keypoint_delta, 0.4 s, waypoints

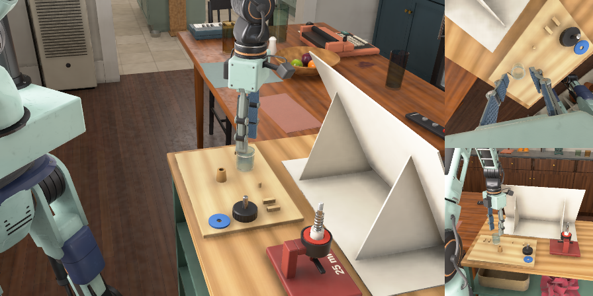R 56 474 870, 0 100 0, -34 -1 -94, 57. Base. Camera 566, 0 50 86, 100 -1 0

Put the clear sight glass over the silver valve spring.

R498537502501499501501500501
